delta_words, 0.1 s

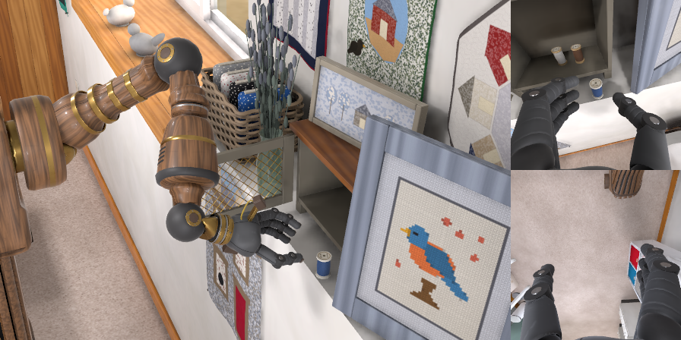R -877 930 918, 0 100 0, 92 0 39, 126, tips 0 -75 145, 23 74 147, 0 74 147, -23 74 147. L 72 956 1258, 88 41 24, 18 19 -96, 51, tips 0 35 145, 23 -34 146, 0 -33 146, -23 -33 146. Camera 1053, 0 53 85, 100 0 0

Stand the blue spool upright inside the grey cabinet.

R right 0 tipaway 0 L right 6 down 20 tipnear 3 ccw 4 tipright 7 open 1t500501500i500500500m500500500r500500500
